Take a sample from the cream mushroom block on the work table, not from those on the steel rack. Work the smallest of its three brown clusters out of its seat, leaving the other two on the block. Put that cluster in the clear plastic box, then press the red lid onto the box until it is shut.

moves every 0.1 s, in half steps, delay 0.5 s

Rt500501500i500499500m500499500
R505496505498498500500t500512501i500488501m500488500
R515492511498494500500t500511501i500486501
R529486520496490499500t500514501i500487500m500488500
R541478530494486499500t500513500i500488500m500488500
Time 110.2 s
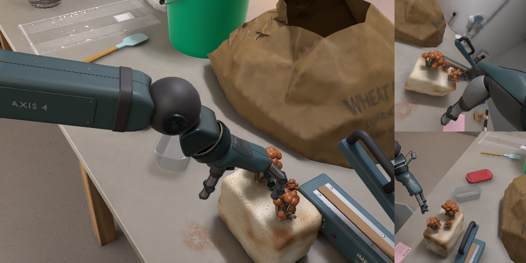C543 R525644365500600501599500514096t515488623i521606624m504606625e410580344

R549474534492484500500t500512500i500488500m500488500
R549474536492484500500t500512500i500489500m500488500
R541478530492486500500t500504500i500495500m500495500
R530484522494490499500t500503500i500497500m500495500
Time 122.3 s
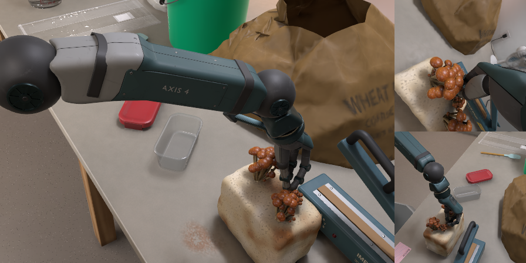C543 R552663387499594465572525565000t514543624i521552626m504552625e451585361

hold
hold
hold
R503490503t501503499i500497499
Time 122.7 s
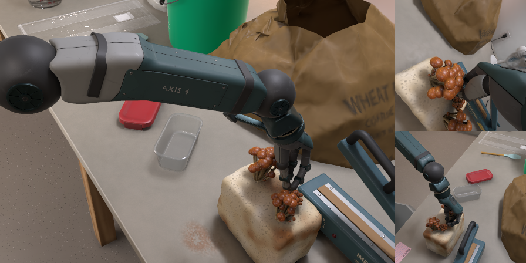C543 R552663387499594465572525565000t514543624i521552626m504553625e451585361

R503478505502500498500t501499499i500501499m500502499
R501468504503504495500t500495500i500504500m500503500
R500458500507510494500t500494500i500505500m500503500
R499446494512520491500
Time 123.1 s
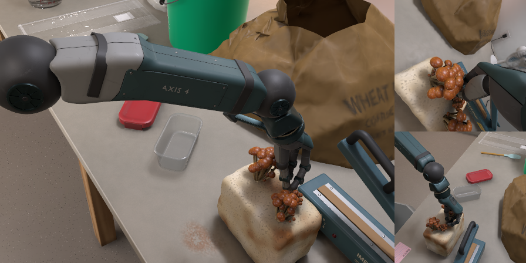C543 R552663387499594465572525565000t514543624i521552626m504553625e451585361

R497440488518528490500
R495450479523536491500t501500500i500500499
R493468471525542494500
R494484464526546498500
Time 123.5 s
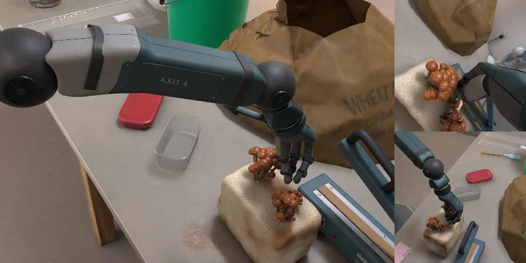C543 R552656388500595468574521563001t514539624i521555626m504555625e450580360

R494490462527546500500
R492492465527546502500
R492492465529544500500
R493494467524540499500
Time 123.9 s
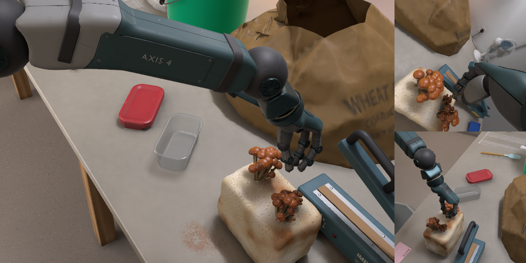C543 R551647385501598481588509548004t515537624i522556625m504556625e446569358

R493496471521534501500
R495496479516524500500
R497498486510516500500
hold
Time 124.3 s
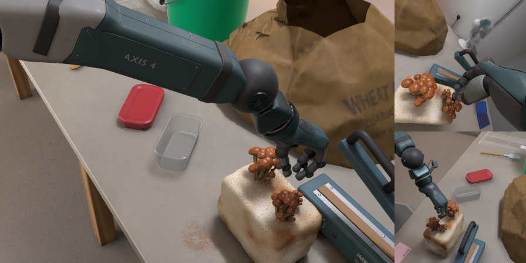C543 R550644378498600502599502516004t515537624i522556625m504556625e442561353

hold
R500500498500500500500
hold
hold
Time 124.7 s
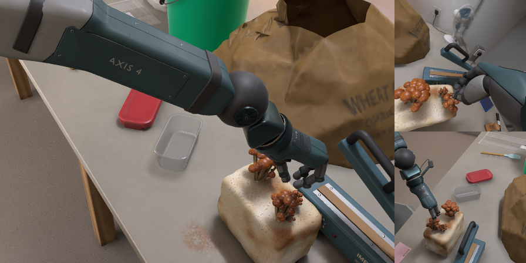C543 R548643373501598518600501493004t515537624i522556625m504556625e440555350

hold
R503500505504504499500t500493500i500507500m500507500
R507500511508508498500t500481501i500519501m500515500
R512498516514514497500t500479500i500521500m500520500
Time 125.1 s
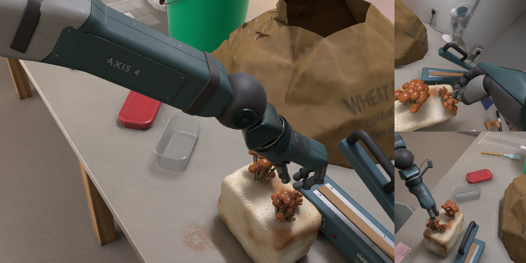C543 R548643373501598518600501492004t515537624i522556625m504556625e440555349

R515498521519520494500t500485500i499514500m500516500
R516498525523522493500
R516502525523522495500i500502500
R513512520520518496500
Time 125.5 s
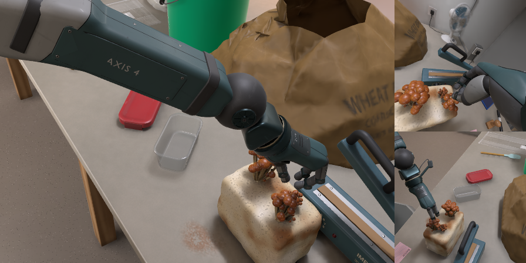C543 R549643374502598521599501489018t515530624i522564625m504563625e440556350

R509522512514512497500
R505530503508508498500
R502534500504504499500
R499532496
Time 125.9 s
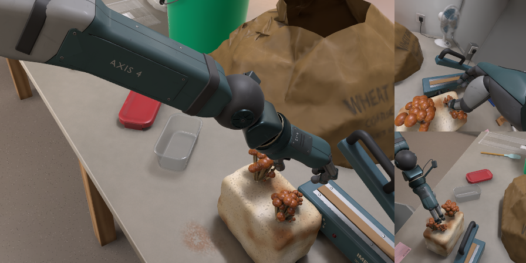C543 R553643379510593535596500473048t515516624i521578625m504578625e441557351

R497526497
R498514498
hold
hold
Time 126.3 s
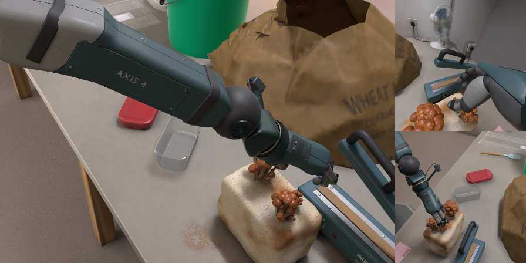C543 R554649381514590541594500467048t515515624i521578625m504579625e443560352

hold
hold
R500512498
R499524496
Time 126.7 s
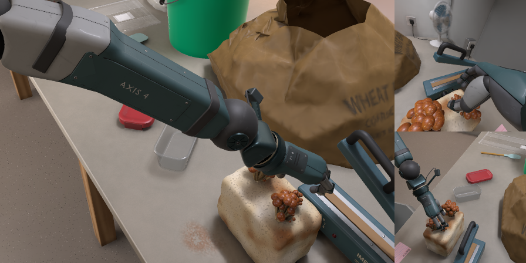C543 R554652381514590541594500467048t515515624i521578625m504579625e443562352

R499534494500502500500
R499536494
R499532496
R499528496
R499522496
R500518498
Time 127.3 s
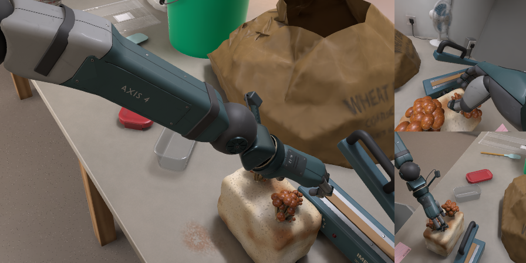C543 R554655380514590541594500467048t515515624i521578625m504579625e444563352

hold
hold
hold
Rt500506500i500495500m500495500
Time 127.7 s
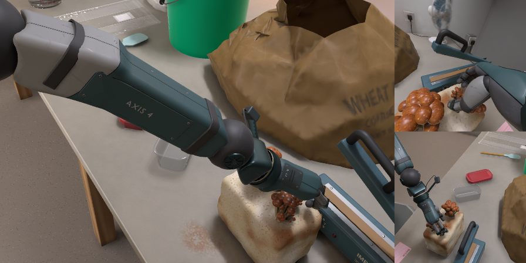C543 R554663379514590541594500466048t515515624i521578625m504579625e446567352

hold
Rt500506500
Rt500504500i500496500m500496500
Rt500504500i500496500m500496500
Rt500504500i500496500m500496500
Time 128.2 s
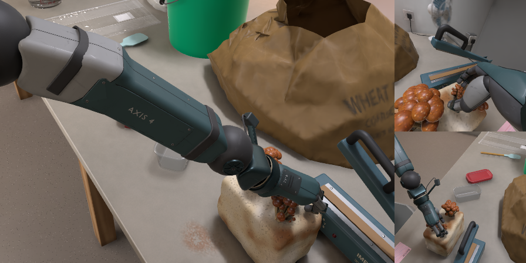C543 R553664379514590541594500466048t515515624i521578625m504578625e447568352

Rt500504500i500496500m500496500
Rt500505500i500496500m500496500
Rt499500500i500496500m500501500
Rt500501500i499500500m500499500
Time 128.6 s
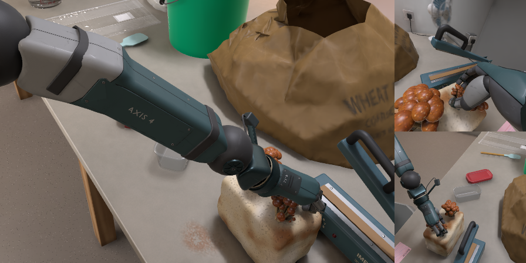C543 R554664379514590541594500466037t515522624i521573625m504573625e447568352

Rt500506499i500498500
Rt501510498i500496499m500497499
hold
Ri500494499m500496499
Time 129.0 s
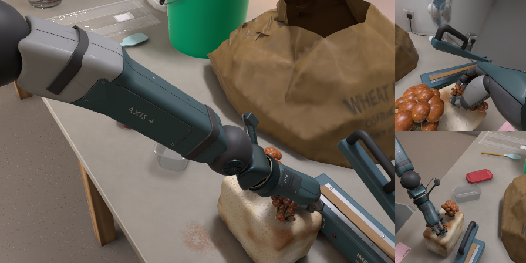C543 R554664379514590541594500466028t515525625i521568625m504569625e447568352

hold
hold
R501492506
R505482511
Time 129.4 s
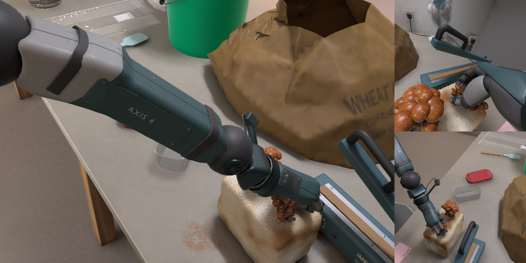C543 R554664379514590541594500466027t515527625i521568626m504569625e447568352

R507474515500498498500
R507468513500496498500
R508456508496496499500
R510442506494494499500
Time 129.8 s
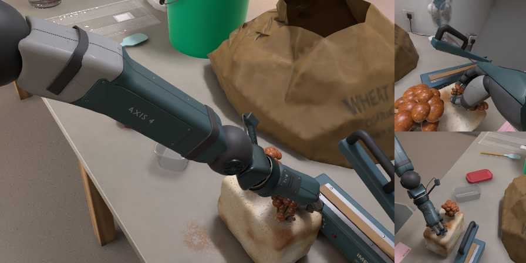C543 R554664379514590541594500466025t515527624i521567626m504568625e447568352

R510434506494492499500
R507432511491490498500
R491436523489484498500
R472444539484478502500
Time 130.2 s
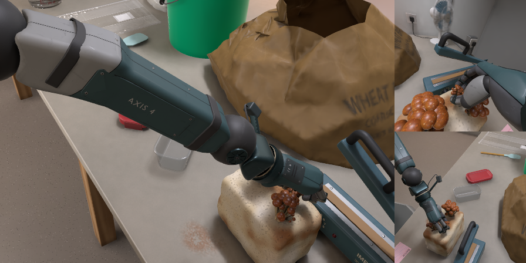C543 R555658382514590540595499468025t515527624i521566626m504568625e445565353

R452456558480470502500
R438472569478464503500
R431492577476460503500
R430508579476458503500
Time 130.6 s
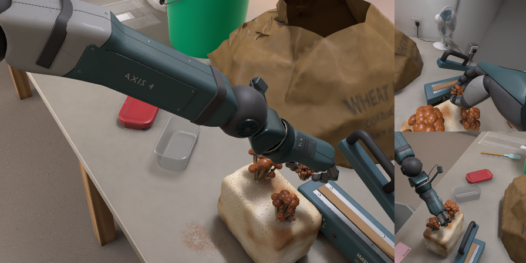C543 R557646383513592537596497474025t515528624i521566626m504568625e443561353

R430522579476458503500
R430526579478458501500
R427530578478456501500
R427532578478456501500
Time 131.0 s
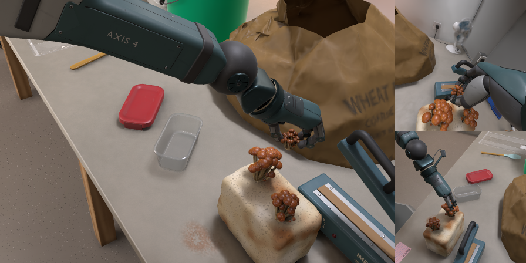C543 R545636396504597524600496499025t515528624i521566626m504568625e435553358

R429532577480456500500
R429536577480456500500
R431542575481456498500
R436548570483460498500
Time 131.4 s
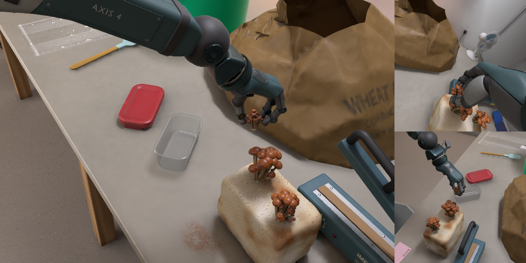C543 R530641411498600506595500531025t515528624i521566626m504568625e431551365

R443550558485466499500
R455548547489472498500
R469538534494480499500
R478526521496488501500
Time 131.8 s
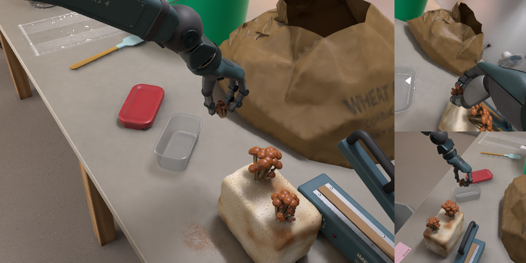C543 R517648425498600491582506557025t515528624i521566626m504568625e429551371

R488512511498494500500
R497502505
hold
hold
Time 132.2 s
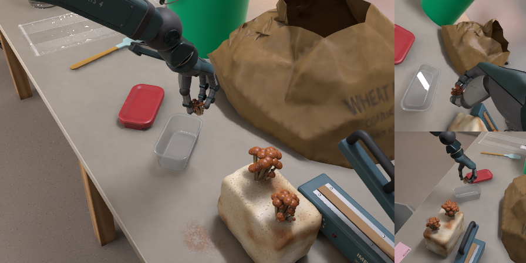C543 R504659438504598480563513577025t515528624i521566626m504568625e427556380

hold
R493510506
R484522512498498502500
R473536518497494505500
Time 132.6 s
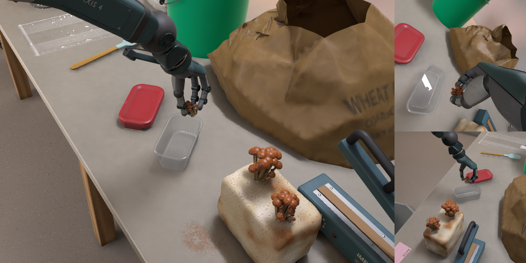C543 R502662440505598479559514579025t515528624i521566626m504568625e427557381

R468550523497494505500
R472560521498496502500
R479566515498496502500
R488568509
R495570503
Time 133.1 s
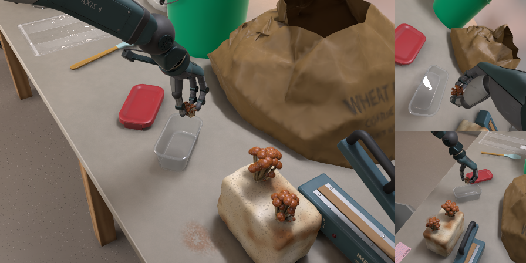C543 R501664441504598478559515579025t515528624i521566626m504568625e427558382

R498568500
R498562500
R500548502
R500536500
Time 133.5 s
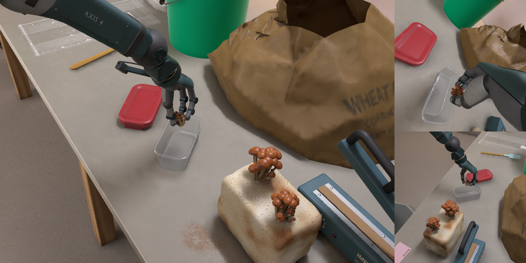C543 R495676445503597477555518581025t515528624i521566626m504568625e428564387

R500526500
R500520500
R500512500
hold
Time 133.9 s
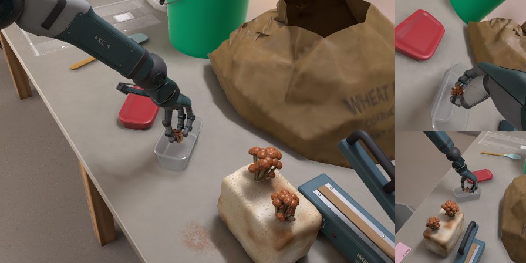C543 R494691445502597476555518581025t515528624i521566626m504568625e431574390

Ri499495498m500497499
Rt499505499i500498499m500496499
Rt500503500i500499500m500497500
Rt500501500i500500501m500499500
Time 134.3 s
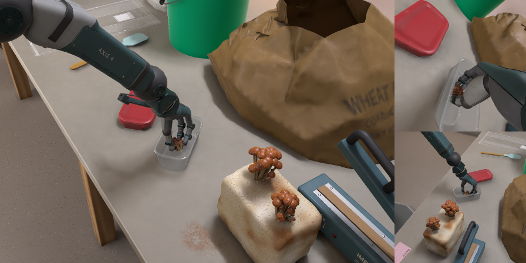C543 R494697446502597477555518581024t515528624i521566626m504568625e433579391

Rt500499500i500501500m500502500
Rt500497500i500503500m500504500
Rt500495500i500505500m500506500
Rm500503500
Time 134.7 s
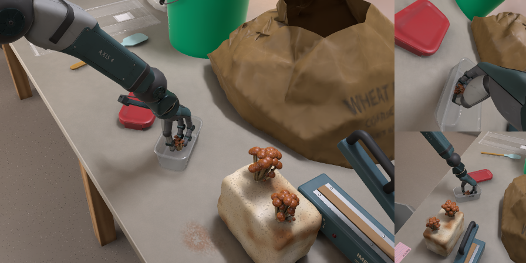C543 R494698446503597477555518581019t516531624i521562624m504566625e433579391

Rt500496500i500505500
Rt500497500
Rt500497500i500503500
hold
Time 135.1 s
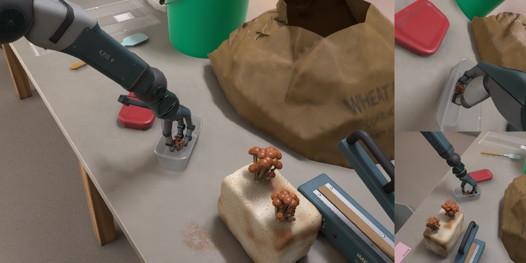C543 R494698446503597477555518581024t516528624i521565625m504569625e433579391

hold
hold
R500486500
R500468500
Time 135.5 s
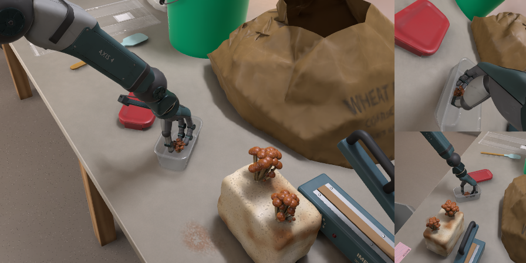C543 R494698446503597477555518581032t516524624i521570625m504572625e433579391

R501448496
R505432493500502500500t500494500i500506500m501506500
R513416483500504500500t500483500i500517500m501517500
R519408473502508500500
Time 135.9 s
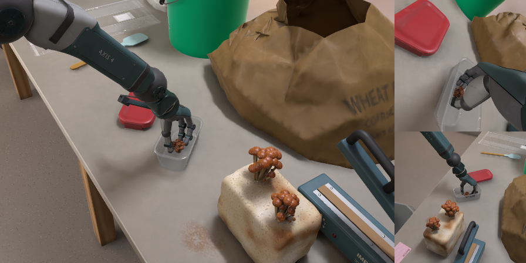C543 R494697446503597477555518581034t515522624i521571625m504572625e433578391

R526410461502512500500i500510500m500510500
R534416451502514500500
R543424443504516499500
R547430434504518499500
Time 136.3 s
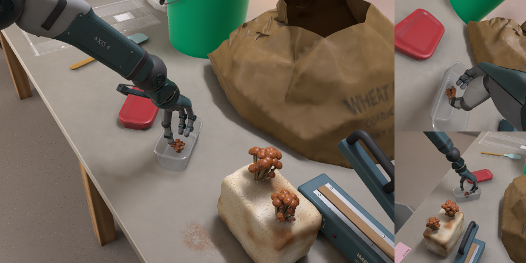C543 R495685445503597477556518581041t515519624i521575625m504575625e430568388

R550438429503518497500
R551446427503520497500
R554452422503522497500
R556456422505522497500
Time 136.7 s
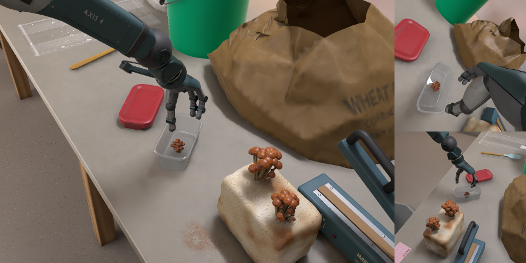C543 R501666436501598479563515576068t515506624i521588625m504588625e428556379

R556456420505522497500
R556456420503520497500
R556456420503520497500
R558458419505520495500
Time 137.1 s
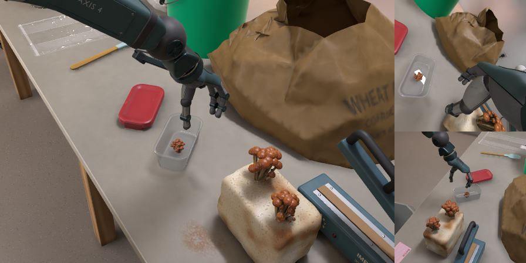C543 R510654423500598482572512568068t515505624i521588625m504588626e428551372

R557464417505520495500
R557472417505522497500
R559488415505522497500
R557502416503520495500
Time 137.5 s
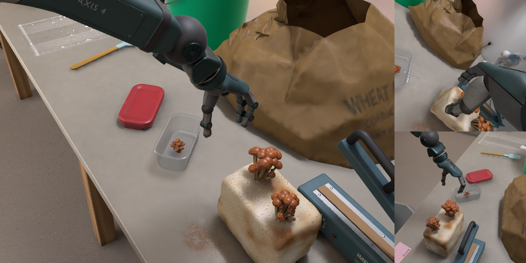C543 R522645406500599485583508556068t515505624i521588625m504588626e429548364

R549516427503516495500
R540526442503514495500
R528528461502508498500
R516524478500504498500
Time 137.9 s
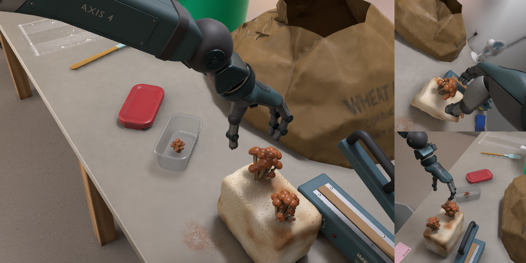C543 R536637387501599490592504540068t515505624i521588625m504588626e433549355

R508514488
R501504496
R500500500500500500500
hold
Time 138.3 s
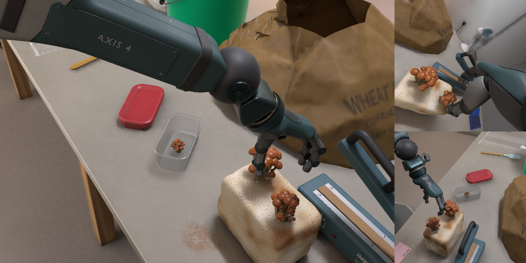C543 R546640373502600492596500529068t515505624i521588625m504588626e438554351

R500500500
hold
hold
hold
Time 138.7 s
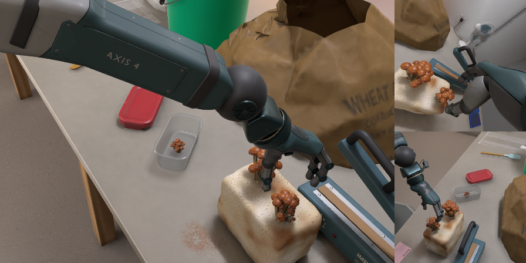C543 R547643371503600492596500528068t515505624i521588625m504588626e439555350

R500512500t500501500i500499500m500499500
R500524500
R500536500
R500540502
R500536502
